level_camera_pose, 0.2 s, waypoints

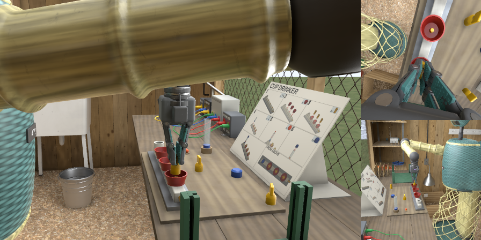R -8 255 755, -1 100 0, 98 1 21, 7. Base. Camera 374, 0 21 98, 100 -1 0
R498564439499600500598501521007 B500500500

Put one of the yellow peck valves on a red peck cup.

R499566437499600500598501520000
